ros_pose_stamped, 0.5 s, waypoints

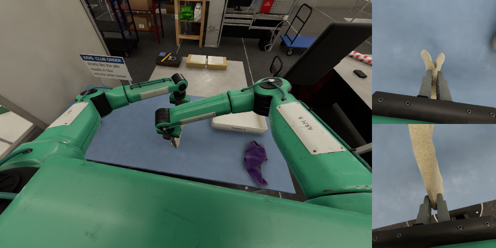R 442 149 210, 17 -2 -99, -8 -100 1, 12. L 635 140 211, -1 0 -100, -6 -100 0, 10. Base. Head 10 55. Camera 128 15 810, 56 10 -82, 17 -98 0
right_pose: {position: {x: 0.4417, y: 0.1486, z: 0.2101}, orientation: {x: 0.996, y: -0.037, z: 0.085, w: 0.006}}
right_gripper: {position: 0.0115}
left_pose: {position: {x: 0.6348, y: 0.1401, z: 0.2110}, orientation: {x: -1.000, y: 0.030, z: 0.005, w: 0.001}}
left_gripper: {position: 0.0095}
base: {forward: 0.0000, left: 0.0000, turn_left: 0.000}
head: {pan: 0.176, tilt: 0.959}

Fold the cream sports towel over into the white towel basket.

right_pose: {position: {x: 0.4407, y: 0.1439, z: 0.2458}, orientation: {x: 0.996, y: -0.029, z: 0.089, w: 0.004}}
right_gripper: {position: 0.0068}
left_pose: {position: {x: 0.6340, y: 0.1369, z: 0.2466}, orientation: {x: -1.000, y: 0.027, z: 0.000, w: 0.001}}
left_gripper: {position: 0.0054}
base: {forward: 0.0000, left: 0.0001, turn_left: 0.000}
